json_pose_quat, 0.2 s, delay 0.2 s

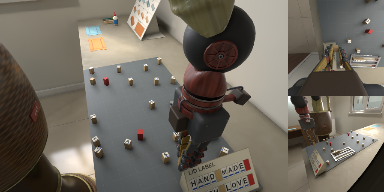R 571 -214 153, 0 1 -100, -13 99 1, 17. Camera 443 -407 522, 14 75 -65, 98 -20 -2
{"arm": {"position": [0.571, -0.214, 0.153], "rotation": [0.002, 0.064, -0.998, -0.005], "gripper": 0.017}}

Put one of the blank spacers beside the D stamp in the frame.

{"arm": {"position": [0.615, -0.126, 0.152], "rotation": [0.007, 0.355, -0.935, -0.019], "gripper": 0.014}}
